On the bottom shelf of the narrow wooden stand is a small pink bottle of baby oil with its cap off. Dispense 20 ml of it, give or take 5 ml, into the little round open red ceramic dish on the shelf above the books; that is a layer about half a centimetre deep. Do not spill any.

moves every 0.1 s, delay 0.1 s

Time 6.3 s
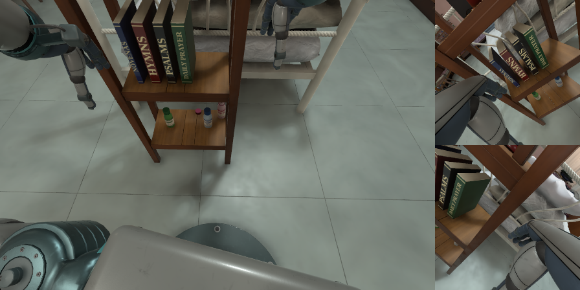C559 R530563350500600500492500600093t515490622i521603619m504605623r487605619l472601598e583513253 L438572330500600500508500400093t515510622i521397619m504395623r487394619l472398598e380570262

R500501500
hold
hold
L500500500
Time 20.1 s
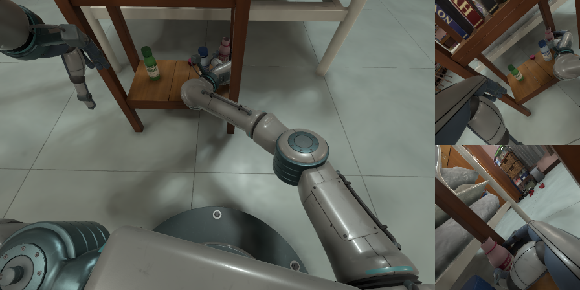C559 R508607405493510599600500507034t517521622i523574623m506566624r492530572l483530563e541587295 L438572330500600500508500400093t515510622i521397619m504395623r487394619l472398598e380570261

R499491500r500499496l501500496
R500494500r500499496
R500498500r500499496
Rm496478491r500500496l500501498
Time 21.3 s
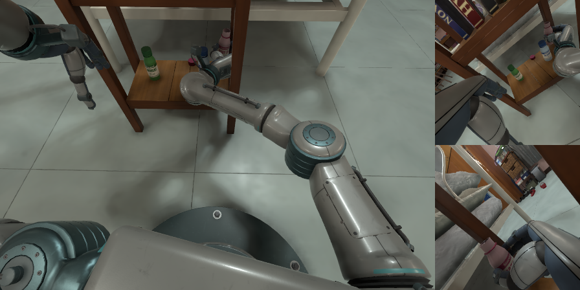C559 R508598403491509599600501509032t517521622i523570622m506565625r492528565l483531557e548582296 L438572330500600500508500400093t515510622i521397619m504395623r487394619l472398598e380570261

R498485497502498500500t500526493i500498500m500479492
R497486498e504498500
R495486498502499501500e503497499
R495487498502498500500t500525492i500497499m498476491e502495501
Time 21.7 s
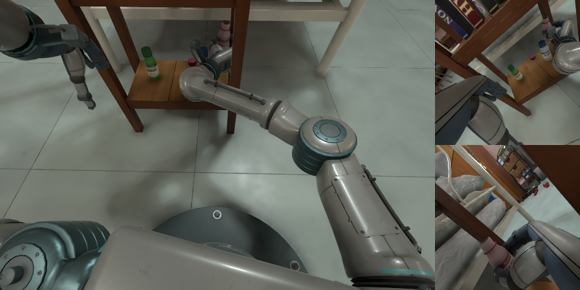C559 R507592402488506599599502512031t517523622i523570623m508567626r492528565l483531557e550580297 L438572330500600500508500400093t515510622i521397619m504395623r487394619l472398598e380570261

R493484497502498500500
R491484497502498500500
R487482496503497500500
R484481495503496499500
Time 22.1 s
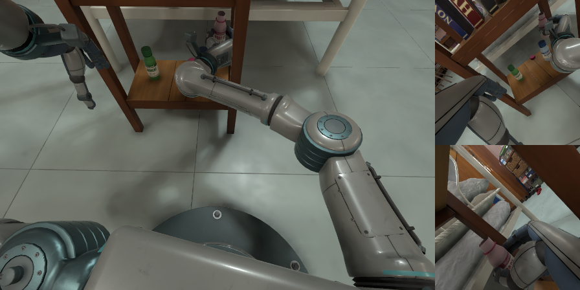C559 R502584401485503599599501515031t517522622i524569622m510568627r492528565l483531557e550577297 L438572330500600500508500400093t515510622i521397619m504395623r487394619l472398598e380570261

R482480492503495499500
R479481489503495499500
R478485486503494498500
R477488482502494498500
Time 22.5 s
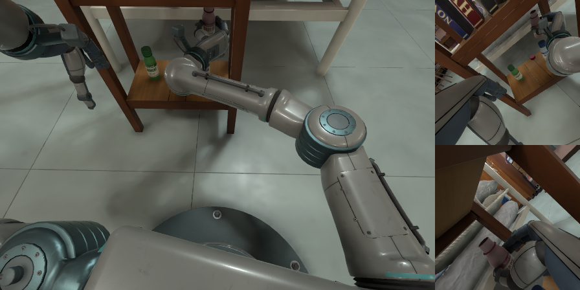C559 R493576396477499597597498523031t517522622i524569622m510568627r492528565l483531557e549573297 L438572330500600500508500400093t515510622i521397619m504395623r487394619l472398598e380570261

R477492475500495499500e502493500
R476495468498495499500e503493500
R481500461496496498500
R486504455494497498500
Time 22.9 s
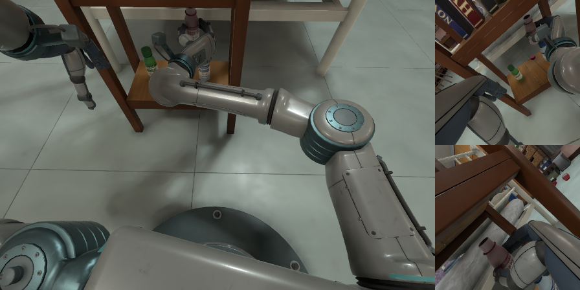C559 R483575382470502595595497530031t517522622i524569622m510568627r492528565l483531557e551569297 L438572330500600500508500400093t515510622i521397619m504395623r487394619l472398598e380570261

R491506451494498499500
R495505450495499499500
R498503451496499499500e504477496
R498502454497500500500e500479496
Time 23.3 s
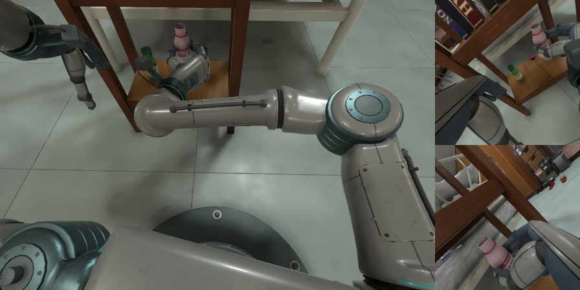C559 R480576360467510594594498534031t517522622i524569622m510568627r492528565l483531557e554559296 L438572330500600500508500400093t515510622i521397619m504395623r487394619l472398598e380570261

R499501462498500500500
R499500472
R500501485
hold
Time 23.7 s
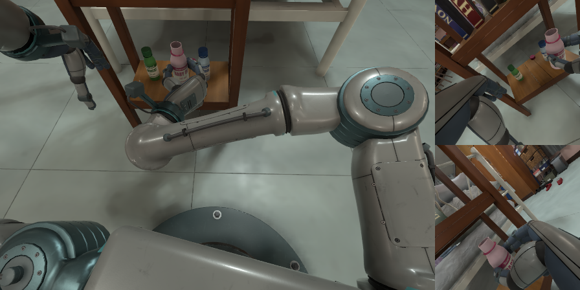C559 R480577347466511593594498534031t517522622i524569622m510568627r492528565l483531557e553552294 L438572330500600500508500400093t515510622i521397619m504395623r487394619l472398598e380570261

hold
hold
hold
R500500500499500500500
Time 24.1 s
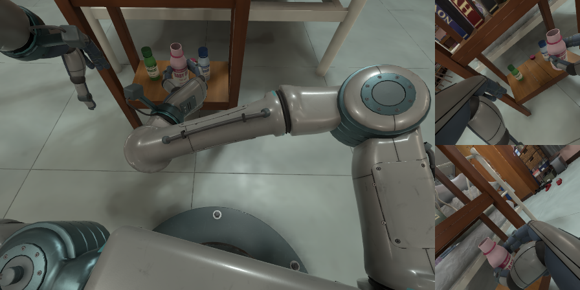C559 R480577348467511594594498534031t517522622i524569622m510568627r492528565l483531557e553552294 L438572330500600500508500400093t515510622i521397619m504395623r487394619l472398598e380570261

hold
hold
R500498500 L500498500
R500495500e499495500 L500495500e500496501
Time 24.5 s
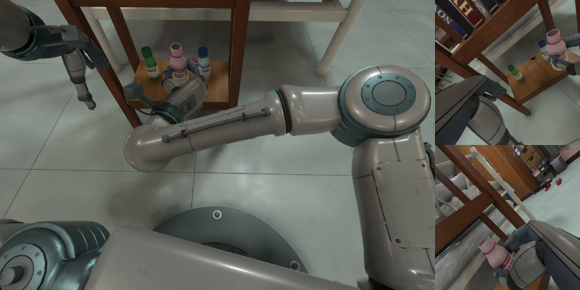C559 R480577347467512593594499534031t517522622i524569622m510568627r492528565l483531557e553552294 L438572330500600500508500400093t515510622i521397619m504395623r487394619l472398598e380570261

R500491500e499491500 L500491500e500492500
R500488500e499488500 L500488500e500488500
R500486500e499486500 L500486500e500486500
R500482500e499482500 L500483500e500482499
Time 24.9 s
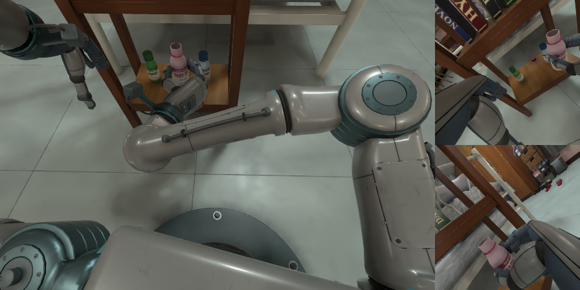C559 R480577347467512593594499534031t517522622i524569622m510568627r492528565l483531557e553552294 L438572330500600500508500400093t515510622i521397619m504395623r487394619l472398598e380570262

R500480500e499480500 L500480500e500479499
R500477500e500478500 L500477500e500478501
R500474500e500476499 L500474500e501478503
R500474500e500477499 L500474500e501478503
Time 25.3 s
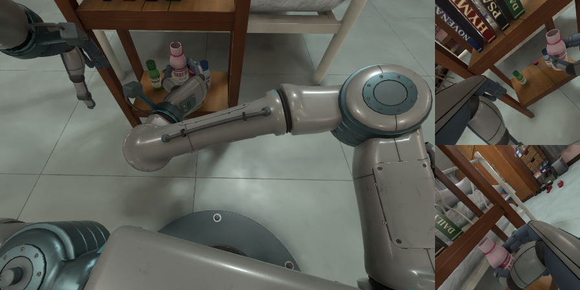C559 R480576348467512593594499534031t517522622i524569622m510568627r492528565l483531557e553551294 L438571330500600500508500400093t515510622i521397619m504395623r487394619l472398598e380569262

R500479500e500480500 L500479500e500480501
R500479500e500480500 L500480500e500480500
R500481500e500481500 L500481500e500481500
R500481500e500481500 L500481500e500481500
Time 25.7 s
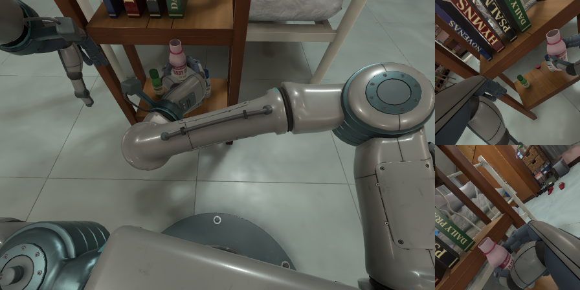C559 R480575348467512593594499534031t517522622i524569622m510568627r492528565l483531557e553551294 L438570330500600500508500400093t515510622i521397619m504395623r487394619l472398598e380569263

R500482500e499481500 L500481500e500481500
R500480500e500480500 L500480500e500480500
R500480500e500480500 L500481500e500480500
R500480500e500481500 L500481500e500481500
